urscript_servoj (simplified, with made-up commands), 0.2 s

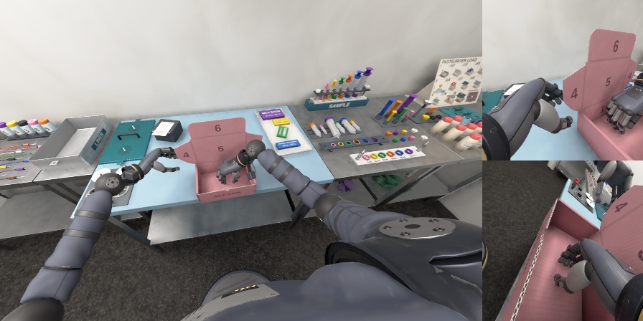R joints 27 25 -31 91 59 -73 -43, 517 -107 877, 1 1 -100, 33 94 1, 26, tips 14 27 123, 21 67 125, 4 69 125, -13 70 122, -28 72 110. L joints 27 31 -30 90 83 -37 -6, 598 82 995, 9 -73 -67, -87 27 -42, 35, tips 15 -22 124, 21 -72 125, 4 -72 125, -12 -72 121, -27 -74 110. Torso joints 784. Base. Head -19 50. Camera 121 -26 1491, 61 -21 -76, -33 -94 0
right: servoj([0.4721, 0.4294, -0.5472, 1.5902, 1.0317, -1.2825, -0.7425])
right: rq_move(187)
right: set_thumb([0.014, 0.027, 0.123])
right: set_index([0.021, 0.067, 0.125])
right: set_middle([0.004, 0.069, 0.125])
right: set_ring([-0.013, 0.070, 0.122])
right: set_little([-0.028, 0.072, 0.110])
left: servoj([0.4685, 0.5359, -0.5154, 1.5792, 1.4442, -0.6464, -0.1009])
left: rq_move(161)
left: set_thumb([0.015, -0.022, 0.124])
left: set_index([0.021, -0.072, 0.125])
left: set_middle([0.004, -0.072, 0.125])
left: set_ring([-0.012, -0.072, 0.121])
left: set_little([-0.027, -0.074, 0.110])
set_torso([0.784])
set_base([0.000, 0.000, 0.0000])
set_head([-0.3353, 0.8657])

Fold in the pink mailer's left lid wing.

right: servoj([0.4645, 0.4282, -0.5497, 1.5693, 1.0297, -1.2716, -0.7576])
right: rq_move(176)
right: set_thumb([0.015, 0.025, 0.124])
right: set_index([0.021, 0.069, 0.125])
left: servoj([0.3951, 0.5573, -0.5081, 1.6697, 1.4182, -0.6124, -0.0531])
left: rq_move(162)
left: set_thumb([0.015, -0.021, 0.124])
left: set_index([0.021, -0.071, 0.126])
left: set_middle([0.004, -0.071, 0.124])
set_base([0.000, 0.000, -0.0003])
set_head([-0.3331, 0.8661])
